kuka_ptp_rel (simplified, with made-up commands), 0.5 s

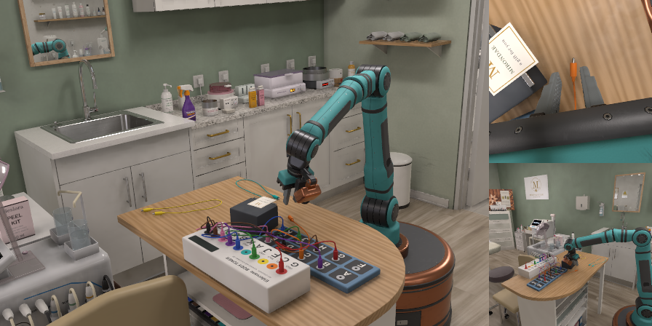R joints -9 6 100 -19 83 -59, 680 25 80, -11 -34 -93, -95 32 0, 28. Base. Camera 1858 1048 740, -65 -69 -32, -71 70 -6

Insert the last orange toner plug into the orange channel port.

PTP_REL {A1 -2.77, A2 3.87, A3 3.03, A4 -8.21, A5 1.46, A6 6.06}
